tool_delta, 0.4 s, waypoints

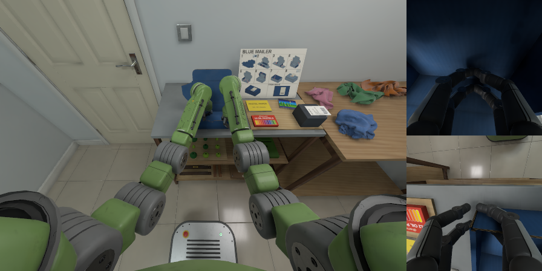R 166 571 526, 21 98 2, -98 21 -2, 8, tips 18 -13 144, 18 11 144, -18 21 145, -18 -8 144. L 13 577 636, 9 87 48, -100 9 3, 0, tips 18 5 145, 18 -5 146, -18 -5 147, -18 5 146. Base. Camera 1463, 0 79 61, 100 0 0

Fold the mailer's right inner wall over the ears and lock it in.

R499500501500500500492t500509497i500489496m500488496r500510495 L506503510499501500500t501478487i500535477m500534476r500466476
